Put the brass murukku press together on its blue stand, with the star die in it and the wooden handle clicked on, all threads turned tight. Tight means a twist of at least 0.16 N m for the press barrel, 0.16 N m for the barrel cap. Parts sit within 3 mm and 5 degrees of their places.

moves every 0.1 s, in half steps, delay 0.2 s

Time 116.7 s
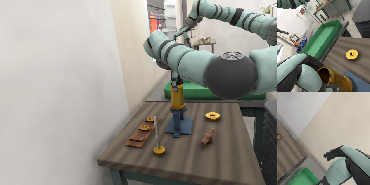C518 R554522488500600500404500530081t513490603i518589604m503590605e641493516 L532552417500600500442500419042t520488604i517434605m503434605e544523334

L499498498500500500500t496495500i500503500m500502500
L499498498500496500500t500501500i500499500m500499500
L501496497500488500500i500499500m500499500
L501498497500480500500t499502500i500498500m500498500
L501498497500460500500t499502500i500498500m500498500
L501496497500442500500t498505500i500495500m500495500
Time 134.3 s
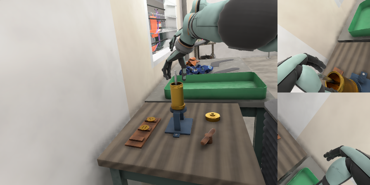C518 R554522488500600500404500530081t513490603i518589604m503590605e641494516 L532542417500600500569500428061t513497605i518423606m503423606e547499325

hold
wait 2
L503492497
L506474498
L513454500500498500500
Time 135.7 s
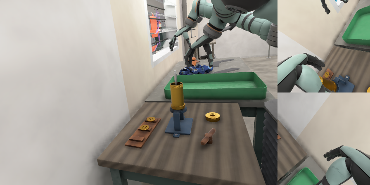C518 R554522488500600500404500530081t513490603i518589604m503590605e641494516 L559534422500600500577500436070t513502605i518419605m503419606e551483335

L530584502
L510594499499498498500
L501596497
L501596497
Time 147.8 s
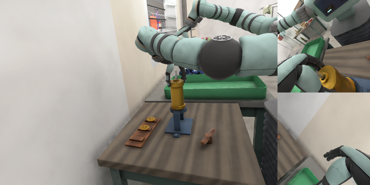C518 R554522488500600500404500530081t513490603i518589604m503590605e641493516 L532547417500600500412500453053t512494605i518428605m504429605e544516346

L501496497501398502500t501504500i499496500m500496500
L503496497501396502500t500502500
L504496499502398499500m500498500
L503496501502398499500i500499500m500498500
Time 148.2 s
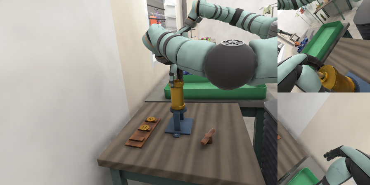C518 R554522488500600500404500530081t513490603i518589604m503590605e641493516 L531547417500600499451499413059t512497605i518426605m504426605e543517332

L501496502503398501500m500499500
L502496499502398499500
L502496499502398499500i501500500
L500496500500398500500
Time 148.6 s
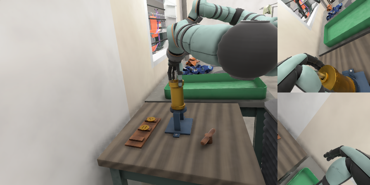C518 R554522488500600500404500530081t513490603i518589604m503590605e641493516 L532547417500600499526499403062t512498605i517423605m504423605e545508322

L500496500501398502500
L500496500501396502500
L502496499500396500500
L501494497500396500500
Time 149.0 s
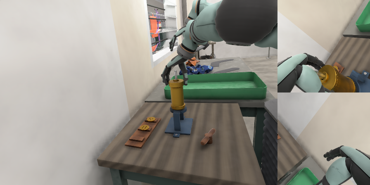C518 R554522488500600500404500530081t513490603i518589604m503590605e641493516 L531547417500600500586500449062t512498605i518424605m504423605e547495330

L501494497498398501500
L501496497498398501500
L503498497497396499500e561460606
L503496497498404501500e566470602
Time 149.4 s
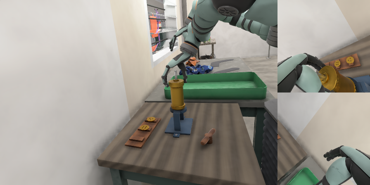C518 R554522488500600500405500530081t513490603i518589604m503590605e641493516 L531547417500600500597500524062t512498605i518424605m504423605e554482350

L502492499501442502500
L502494499500480500500e517498524
hold
hold
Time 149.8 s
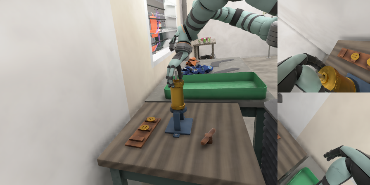C518 R554523489500600500404500530081t513490603i518589604m503590605e641494516 L531547417499600500563501577062t512498605i518424605m504423605e565475368

hold
hold
L502498499
L504498499
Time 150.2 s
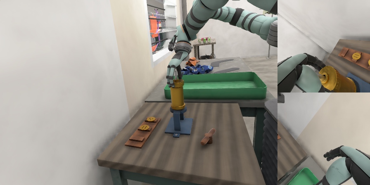C518 R554522488500600500404500530081t513490603i518589604m503590605e641493516 L531546417500600499562500578062t512498605i518424605m504423605e566475369

hold
L501498497
hold
hold
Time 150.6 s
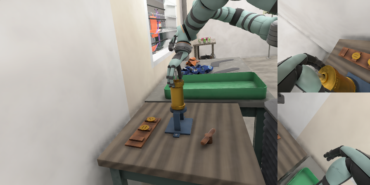C518 R554522488500600500404500530081t513490603i518589604m503590605e641493516 L531547417500600499562500578062t512498605i518424605m504423605e566475369

Lt500495500i500504500m500505500
L503496497502502499500
L503496497502504499500i500504500m500505500
L501496497501508502500t500496500i500505500m500505500
L501498497501516502500t500498500i500501500m500501500
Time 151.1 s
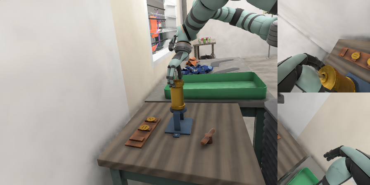C518 R554522488500600500404500530081t513490603i518589604m503590605e641493516 L531547417500600500563500578056t513495605i518426605m504427605e566475369

L501496497500530500500t500491500i500505500m500502499
L501498497500560500500t501484499i500509500m500504499
L501498497500588500500t501483499i500510500m500505499
L501498497500598500500t501482498i500511499m500507499
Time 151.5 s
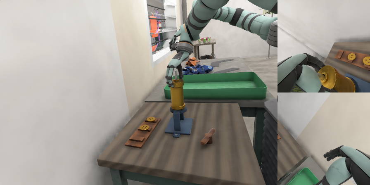C518 R554522488500600500404500530081t513490603i518589604m503590605e641493516 L531547417500600500577500564053t513493605i518428605m503428605e565474366

L501498497500600500500
L501498497502600499500
L502498499502602499500
L502498499500600500500
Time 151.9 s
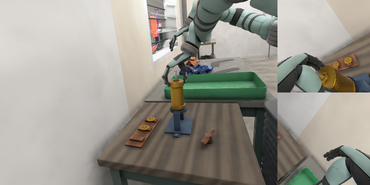C518 R554522488500600500404500530081t513490603i518589604m503590605e641493516 L531547417500600500600500495052t513493605i518429605m503429605e556478348

L501498497500600500500
L501498497499600498500
L501498497501600497500
L502498499502600499500
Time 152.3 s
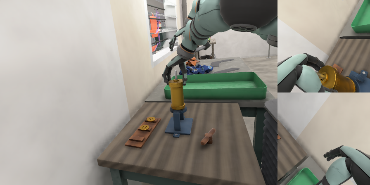C518 R554522488500600500404500530081t513490603i518589604m503590605e641493516 L532547417500600499569500427052t513493605i518429605m503429605e549491328

L502498499502600499500
L502498499501602497500
L502498499499602498500
L502498499499602498500
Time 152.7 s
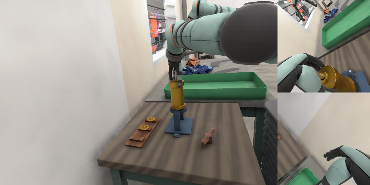C518 R554522488500600500404500530081t513490603i518589604m503590605e641493516 L532547417499600500500500400051t514493605i518429605m503429605e546504322

L502498499499602498500t498483498
L504496499499602498500e502524599
L504496499499594498500e508526603
L502498499500558500500
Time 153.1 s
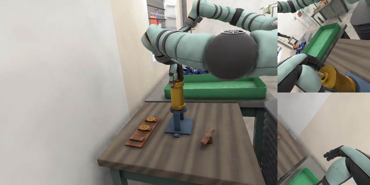C518 R554522488500600500404500530081t513490603i518589604m503590605e641493516 L531547417500600500430500428051t514493605i518428605m503429605e544513334

L504496499500522500500
L504496499
hold
Lt499487499i499508500m501504500
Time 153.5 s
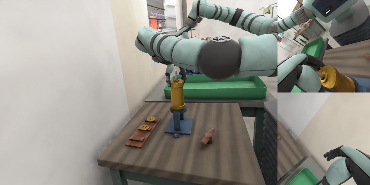C518 R554522488500600500404500530081t513490603i518589604m503590605e641494516 L531547417500600501410500457051t513493604i518429605m503429605e545516347

L504496499500498500500t499496500i500503500m500501500
L504496499500494500500t500501500i500499500m500499500
L504496499498488501500t500501500i500499500
L502498499500476500500t500501500i500498500m500498500
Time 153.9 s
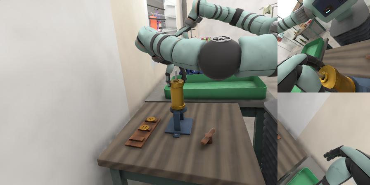C518 R554522488500600500404500530081t513490603i518589604m503590605e641494516 L531547417500600501410500456053t513493604i519428605m503428605e545516347

L504498499500444500500t500502500i500497500m500497500
L503496497500414500500t500504500i500496500m500496500
L503496497502400499500
L501496497502398499500i499498500m500498500
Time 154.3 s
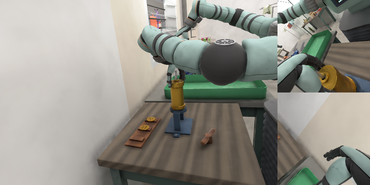C518 R554523488500600500404500530081t513490603i518589604m503590605e641494516 L532547417500600499428499431058t512496604i519426605m503426605e544517341

L502496499502398499500
L502498499502398499500t500499500e507468458
L502498499502398499500t500499500
L502496499500398500500
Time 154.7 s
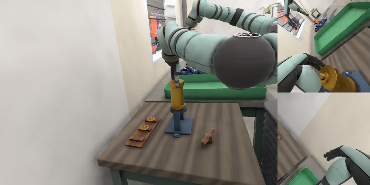C518 R554522488500600500404500530081t513490603i518589604m503590605e641494516 L532547417500600499497499400063t513499604i518423605m503424605e544514325

L502496499500398500500
L502496499502398499500
L500496500503398501500
L499496498500396500500
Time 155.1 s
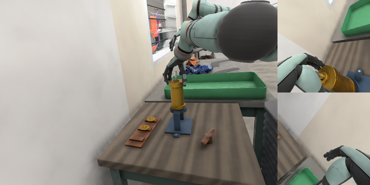C518 R554522488500600500404500530081t513490603i518589604m503590605e641494516 L532547417501600499568499426063t513498604i518423605m503424605e546503324

L499496498498396501500
L502496499498398501500
L501496497498398501500
L501496496498396501500
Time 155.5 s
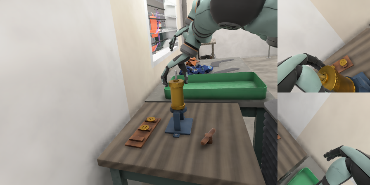C518 R554522488500600500405500530081t513490603i518589604m503590605e641494516 L531547417500600500600500495063t513498604i518423605m503424605e549490340

L503496497498396501500e563454605
L503496497498404501500e571462605
L502494499500440500500
L502494499
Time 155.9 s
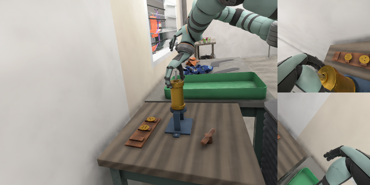C518 R554522488500600500405500530081t513490603i518589604m503590605e641493516 L531547417500600499575500566063t513498604i518423605m503424605e560478361

L501496497500498500500
hold
Lt500497500i500503500m500503500
Lt500495500i500505500m500505500
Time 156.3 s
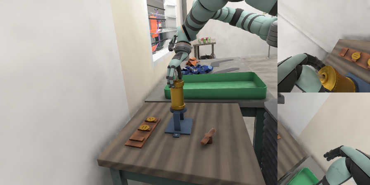C518 R554522488500600500404500530081t513490603i518589604m503590605e641493516 L531547417500600500562500578063t513498604i518423605m503424605e566476369

L503498497500502500500t500495500i500505500
L501498496500504500500t500495500i500505500m500505500
L501496497502508499500t500499500i500501500m501500500
L501496497502516499500t500493500i500504500m500501500
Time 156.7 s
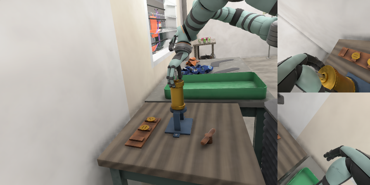C518 R554522488500600500404500530081t513490603i518589604m503590605e641493516 L531547417500600499563501578055t513495604i518427605m503427605e566476369

L501498497500530500500t500487500i500508500m500503500
L501498497500560500500t501482498i500511499m500506499
L501498497500586500500
L501498497500598500500t501483498i500511499m500507499
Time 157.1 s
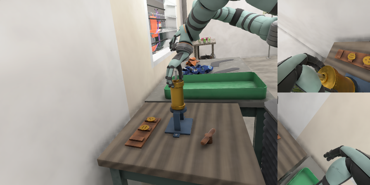C518 R554522488500600500404500530081t513490603i518589604m503590605e641493516 L531547417500600499577500564053t513493605i518428605m503428605e564475366

L501498497502600499500
L501498497502600499500
L501498497500602500500
L501498497500602500500e470560413
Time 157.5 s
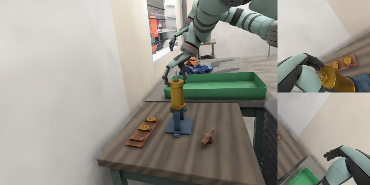C518 R554522488500600500404500530081t513490603i518589604m503590605e641493516 L531547417500600500600500496052t513493604i518429605m503429605e555479347

L501498497502600499500
L501498497502600499500
L501498497501600497500
L501498497501600497500
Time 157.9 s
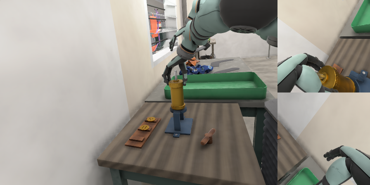C518 R554522488500600500404500530081t513490603i518589604m503590605e641493516 L532547417499600499569500427052t513493604i518429605m503429605e548491328

L502498499501600497500
L502498499501602497500t499482498m501505499
L502498499501602497500
L502498499499602498500
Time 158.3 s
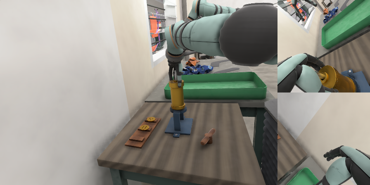C518 R554522488500600500404500530081t513490603i518589604m503590605e641493516 L532547417499600499500499400052t514493604i518429605m503429605e546504322

L502498499499602498500
L502496499499602498500
L504496499499594498500e508524603
L504496499502558499500
